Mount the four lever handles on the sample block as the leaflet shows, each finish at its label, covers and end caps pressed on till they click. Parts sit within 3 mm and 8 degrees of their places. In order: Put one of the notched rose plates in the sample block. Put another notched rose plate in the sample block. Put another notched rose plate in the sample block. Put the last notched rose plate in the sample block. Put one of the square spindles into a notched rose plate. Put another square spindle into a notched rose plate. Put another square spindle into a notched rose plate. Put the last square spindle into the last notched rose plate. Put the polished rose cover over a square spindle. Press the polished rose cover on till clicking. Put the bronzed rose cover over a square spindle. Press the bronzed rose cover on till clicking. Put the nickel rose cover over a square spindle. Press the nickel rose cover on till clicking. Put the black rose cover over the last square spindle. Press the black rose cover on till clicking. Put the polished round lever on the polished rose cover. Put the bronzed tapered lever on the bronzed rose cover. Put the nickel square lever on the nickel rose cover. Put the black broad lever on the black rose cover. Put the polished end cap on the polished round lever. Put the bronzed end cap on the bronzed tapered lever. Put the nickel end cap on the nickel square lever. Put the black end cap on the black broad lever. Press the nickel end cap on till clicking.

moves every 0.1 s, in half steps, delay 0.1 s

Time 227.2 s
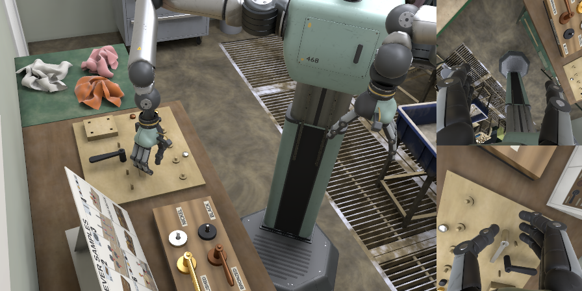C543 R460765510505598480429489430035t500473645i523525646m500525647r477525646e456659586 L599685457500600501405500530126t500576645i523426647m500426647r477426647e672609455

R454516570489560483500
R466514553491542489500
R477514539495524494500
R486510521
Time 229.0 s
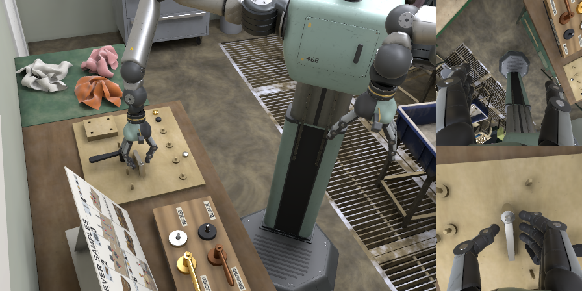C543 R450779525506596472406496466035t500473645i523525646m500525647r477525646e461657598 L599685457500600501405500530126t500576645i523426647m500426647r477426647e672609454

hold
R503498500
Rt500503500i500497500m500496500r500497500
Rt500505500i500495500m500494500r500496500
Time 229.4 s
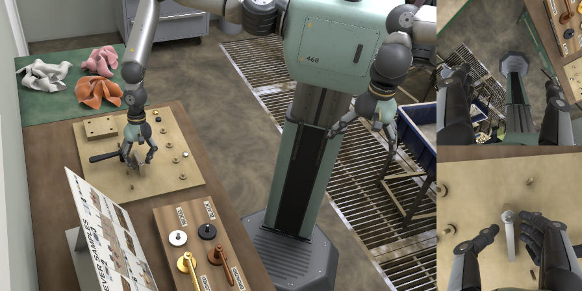C543 R450780526505596472406495466035t500473645i523525646m500525647r477525646e460657598 L599685457500600500405500530126t500576645i523426647m500426647r477426647e672609454

Rr500496500
Rt500505500i500495500m500494500r500496500
Rt500505500i500495500m500494500r500496500
Rt500505500i500495500m500494500r500496500
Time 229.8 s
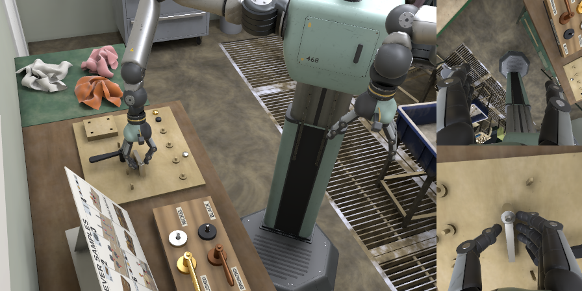C543 R450780526505596472406495466023t500478645i523520646m500519647r477520646e460657597 L599685457500600500405500530126t500576645i523426647m500426647r477426647e672609454

Rt500505500i500495500m500494499r500496500
Rt500505500i500495500m500494500r500496500
Rt500502500i500499500m500495500r500496500
Rt500499500m500500499r500496500
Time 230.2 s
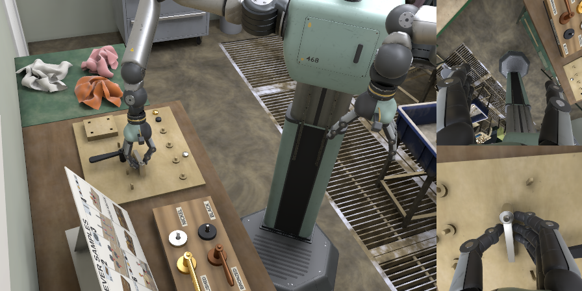C543 R450780526505596472406495466012t500482645i523516647m500513647r477516646e460657597 L599685457500600500405500530126t500576645i523426647m500426647r477426647e672609454

Ri500501499m500501499r500496500
Rr500496501
Rr500495500
Rt500506498i500498500m500498500r500498499
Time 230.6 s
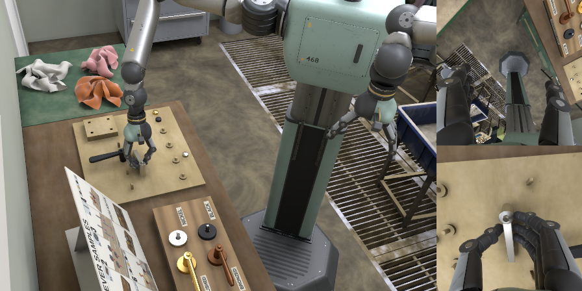C543 R450780526505596472406495466014t500481645i523516646m500513646r477512647e460657597 L599685457500600500405500530126t500576645i523426647m500426647r477426647e672609454

Rt500514495i500493499m500494498r500495497
Rt500522490i500489497m500490496r500490495
Rt500522489i500488495m500489495r500488494
Rt500521490i500487495m500488495r500487494
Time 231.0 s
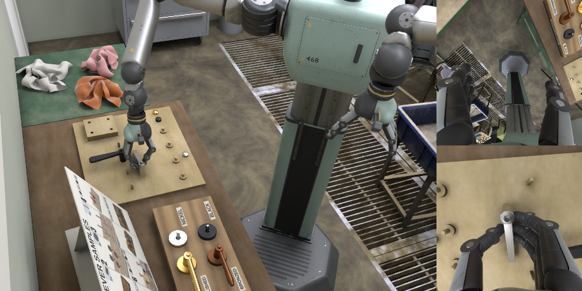C543 R450780526505596472406495466010t500484644i523515646m500512646r477512647e460657597 L599685457500600500405500530126t500576645i523426647m500426647r477426647e672609454

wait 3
R503496500
R504496499
hold
hold
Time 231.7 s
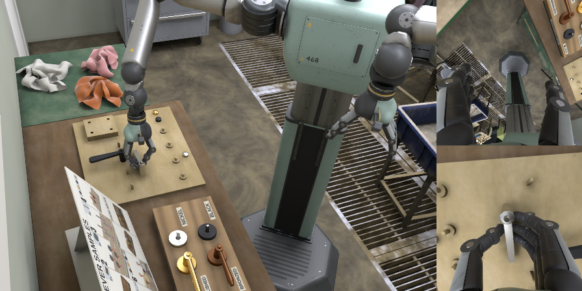C543 R450780525505596472406495466009t500485644i523515646m500512646r477512646e460657597 L599685457500600500405500530126t500576645i523426647m500426647r477426647e672609454

hold
R507486502
R514478504500498500500
R530474502500488503500
R547472498502474509500
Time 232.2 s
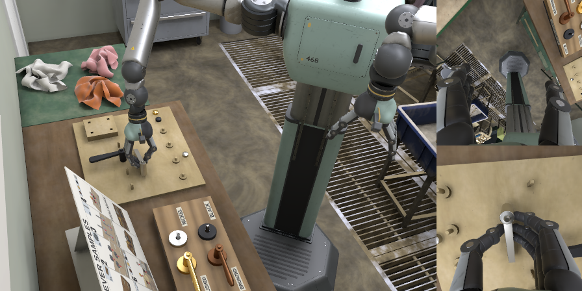C543 R451778526506596472406496466009t500485644i523515646m500512646r477512646e461657599 L599685457500600501405500530126t500576645i523426647m500426647r477426647e672609454

R548474490503452516500
R538478480505432522500
R531482475506420523500
R529484472505418522500
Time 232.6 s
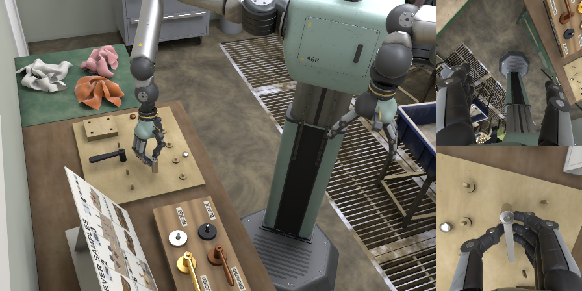C543 R460773523504597475424487436009t500485644i523515646m500512646r477512646e461656599 L600685457500600500405500530126t500576645i523426647m500426647r477426647e672609454

R526484472505418519500
R523482471505420519500
R521482472505420519500
R521484472507418518500
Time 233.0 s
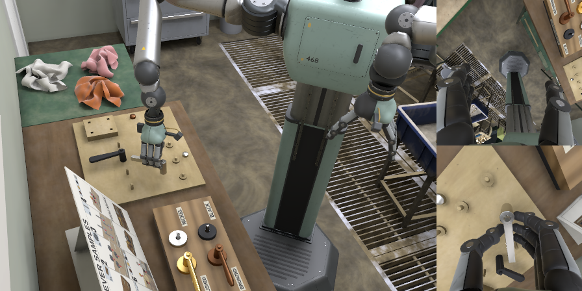C543 R465771517502598481478482404009t500485644i523515646m500512646r477512646e458657592 L599685457501600501405500530126t500576645i523426647m500426647r477426647e672609454

R519484469507418518500
R519486467505418516500
R518486468506418513500
R516486469506416513500
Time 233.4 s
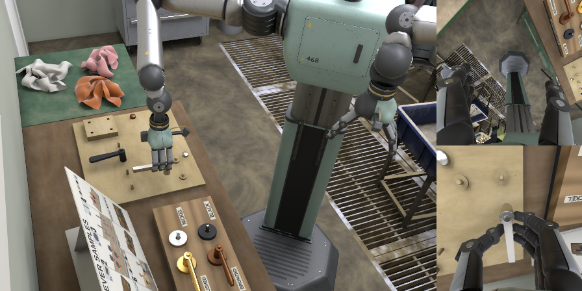C543 R468768510500599485540487409009t500485644i523515646m500512646r477512646e455659584 L599685457500600500405500530126t500576645i523426647m500426647r477426647e672609454

R516484469506416513500
R517486471507418512500e490506449
R516486469506418511500t500520491i500487495r500487494e493502449
R515484467505418509500
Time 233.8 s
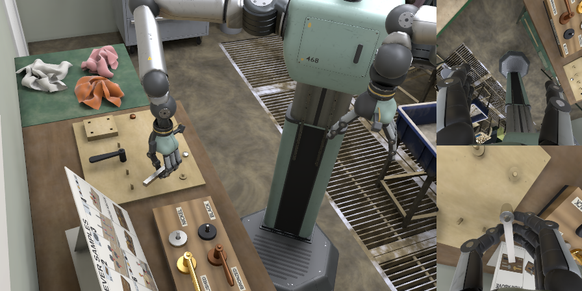C543 R472766503499599490587496451009t500485644i523515646m500512646r477512646e454662574 L599685457500600500405500530126t500576645i523426647m500426647r477426647e672609454

R516486469506418511500
R515486467506416511500
R515488467506416508500
R515488467505418506500
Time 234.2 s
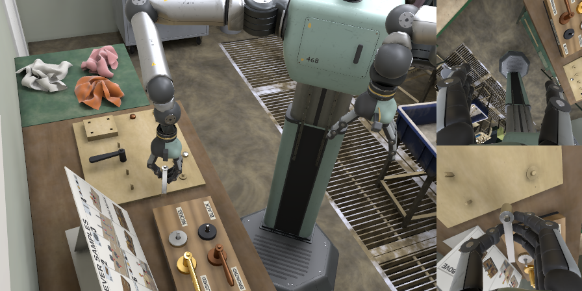C543 R474764496497600493599504512009t500484644i523515646m500511646r477512646e453662564 L599685457500600500405500530126t500576645i523426647m500426647r477426647e672609455

R515486467505418506500
R512486467505418506500e502494455
R512488467505416506500e504492453
R512488467505416506500e505492452
